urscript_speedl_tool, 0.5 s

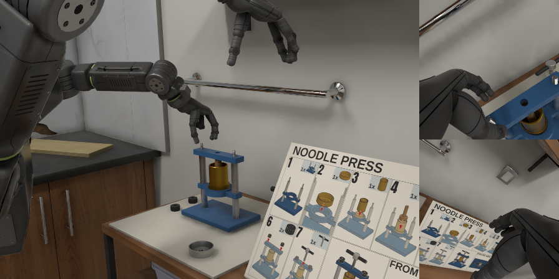R 81 54 842, 0 100 0, 95 0 30, 81, tips 13 -10 103, 18 89 104, 3 90 105, -11 90 102, -24 88 86. L -25 288 1307, 14 98 -15, -74 0 -68, 46, tips 12 -9 105, 20 -68 106, 6 -68 106, -8 -35 49, -18 -33 45. Base. Camera 515, -1 22 98, 100 4 0

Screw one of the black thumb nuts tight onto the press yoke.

speedl(in_tool([0.001, -0.001, 0.000, 0.00, 0.00, 0.00]), a=5) # right
rq_move(0) # right
set_thumb([0.000, 0.000, 0.000]) # right
set_index([0.000, 0.000, 0.000]) # right
set_middle([0.000, 0.000, 0.000]) # right
set_ring([0.000, 0.000, 0.000]) # right
set_little([0.000, 0.000, 0.000]) # right
speedl(in_tool([-0.172, 0.068, 0.168, 0.00, -0.30, 0.11]), a=5) # left
rq_move(103) # left
set_thumb([0.000, -0.003, 0.000]) # left
set_index([0.000, 0.000, 0.000]) # left
set_middle([0.000, 0.000, 0.000]) # left
set_ring([0.000, 0.002, 0.006]) # left
set_little([0.000, 0.000, 0.000]) # left
set_base([0.000, 0.000, 0.000])
